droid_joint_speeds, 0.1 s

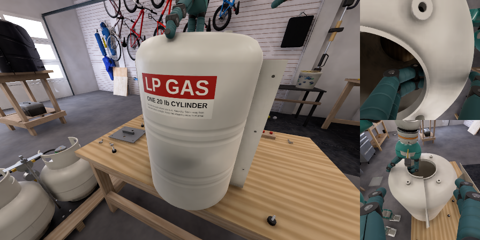R joints 96 21 -29 41 -72 91 -147, 556 78 1214, -18 83 -53, 98 20 -3, 126, tips 0 -75 146, 12 74 147, -12 74 147. L joints 104 64 -81 84 -65 100 -125, 467 233 1094, -18 -3 -98, -96 -19 18, 64, tips 0 96 132, 12 14 124, -12 15 124. Torso joints 486. Base. Head 36 26. Camera 183 54 1074, 73 53 -44, 59 -81 0

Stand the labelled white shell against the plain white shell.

[0.00, 0.00, 0.00, -0.01, 0.00, 0.00, -0.01, 0.00, 0.000, 0.000, 0.000, 0.000, 0.000, 0.000, 0.000, 0.000, 0.000, -0.01, -0.03, 0.00, -0.03, -0.01, -0.01, 0.00, 0.52, 0.000, 0.000, 0.000, 0.000, 0.000, 0.000, 0.000, 0.000, 0.000, 0.000, 0.000, 0.000, 0.00, 0.00, 0.00]
